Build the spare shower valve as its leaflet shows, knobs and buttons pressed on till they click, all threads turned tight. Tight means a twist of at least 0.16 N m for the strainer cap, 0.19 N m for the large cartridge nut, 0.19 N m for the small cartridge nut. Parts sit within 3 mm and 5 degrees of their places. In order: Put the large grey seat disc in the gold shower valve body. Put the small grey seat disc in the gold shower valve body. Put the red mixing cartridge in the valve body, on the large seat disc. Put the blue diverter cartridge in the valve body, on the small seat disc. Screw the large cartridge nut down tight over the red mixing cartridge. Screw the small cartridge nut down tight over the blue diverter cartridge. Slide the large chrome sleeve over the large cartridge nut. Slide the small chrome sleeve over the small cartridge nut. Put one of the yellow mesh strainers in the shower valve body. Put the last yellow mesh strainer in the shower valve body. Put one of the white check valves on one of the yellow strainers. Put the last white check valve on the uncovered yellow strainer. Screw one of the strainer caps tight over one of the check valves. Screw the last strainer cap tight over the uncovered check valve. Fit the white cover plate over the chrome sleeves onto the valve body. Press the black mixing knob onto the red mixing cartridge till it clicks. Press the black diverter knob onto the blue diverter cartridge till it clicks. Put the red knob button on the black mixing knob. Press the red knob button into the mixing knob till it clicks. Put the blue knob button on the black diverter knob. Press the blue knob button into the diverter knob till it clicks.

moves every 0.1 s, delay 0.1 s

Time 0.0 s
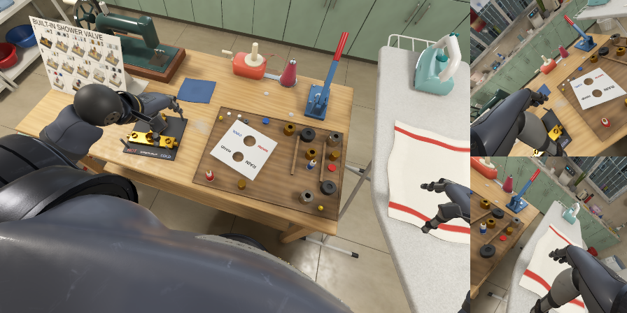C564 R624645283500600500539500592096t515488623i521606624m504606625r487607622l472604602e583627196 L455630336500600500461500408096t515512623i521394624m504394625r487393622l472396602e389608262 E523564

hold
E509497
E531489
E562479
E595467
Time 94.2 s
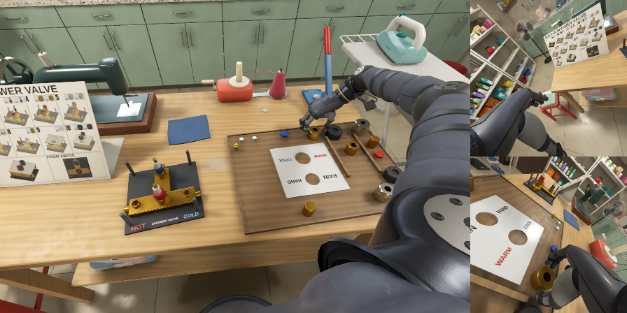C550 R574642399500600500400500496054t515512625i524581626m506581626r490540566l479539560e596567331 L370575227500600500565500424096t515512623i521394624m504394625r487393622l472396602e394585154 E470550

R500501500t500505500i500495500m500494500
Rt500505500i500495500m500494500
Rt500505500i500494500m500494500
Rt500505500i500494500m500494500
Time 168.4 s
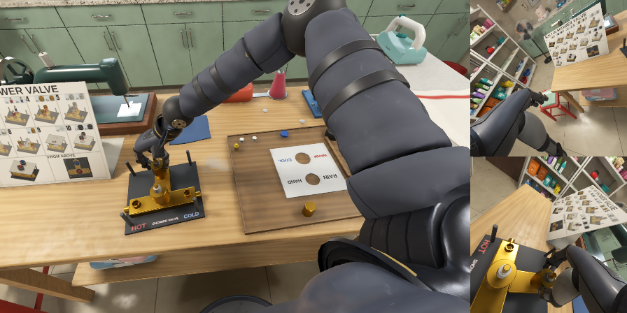C550 R443632350500600500401500516031t514521624i524567625m506568625r490543556l478541551e529534343 L370575227500600500565500424096t515512623i521394624m504394625r487393622l472396602e395584154 E470550

R502501501500516500500e511515507
R502501502500517499500
R502501502500527499500
R501501501500541499500
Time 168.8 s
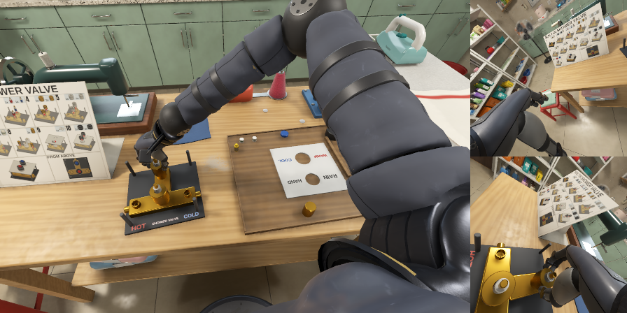C550 R443632350499600500407500536031t514522624i524567625m506568625r490543556l478541551e531537344 L370575227500600500565500424096t515512623i521394624m504394625r487393622l472396602e395584154 E470550

R501500501501548500500e480514498
R501500501501550500500
R501500501500550500500
R501500501500550500500e471530494
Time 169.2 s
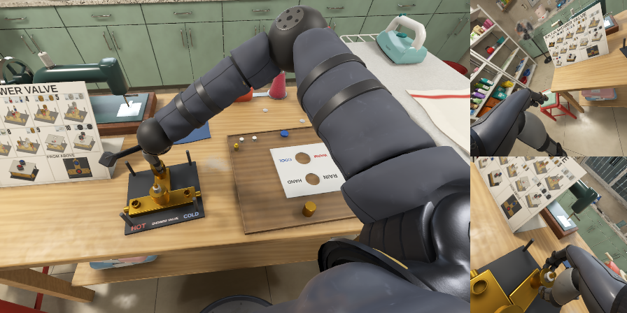C550 R443632351499600500452500588031t514522624i524567625m506568625r490543556l478541551e524543344 L370575227500600500565500424096t515512623i521394624m504394625r487393622l472396602e394584154 E470550

R501500501500549499500
R501500501499549499500t504525493m499486494
R501500500500549499500
R501500500500549499500
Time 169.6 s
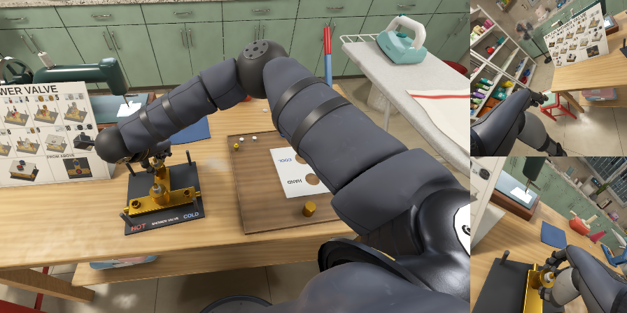C550 R443632351499600500515500599031t514521624i524566625m506568625r490543556l478541551e511554340 L370575227500600500565500424096t515512623i521394624m504394625r487393622l472396602e394584154 E470550

R500500500500549500500
R500500500500547500500e475531481
R500500499500532500500
Re496512495
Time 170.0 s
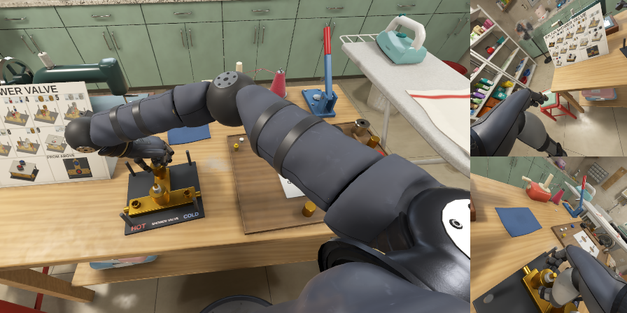C550 R443632351500600500583500556031t514522624i524566625m505568625r490543556l478541551e499565332 L370576227500600500565500424096t515512623i521394624m504394625r487393622l472396602e395585154 E470550

R500500499501502500500
hold
hold
R499499500500493500500t501521495i499489497m501488496
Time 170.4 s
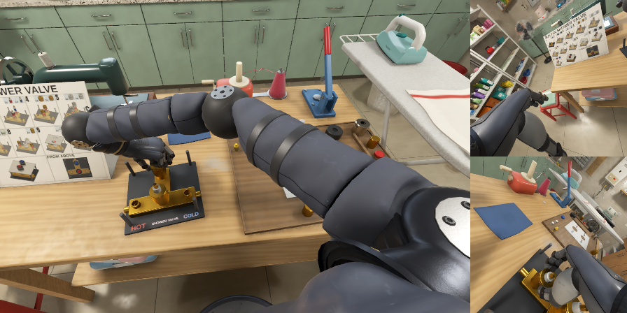C550 R443632351500600500589500545031t515521624i524567625m505568625r490543556l478541551e498568331 L370575227500600500565500424096t515512623i521394624m504394625r487393622l472396602e395584154 E470550

R499499500499487500500t500509499i499496499m500495499
R500499500500480500500t500499500i500501500m499500500
R500499500500473500500t500498500i500502500m499502500
R499499500500463501500t499497500i500503500m500503500e523487516
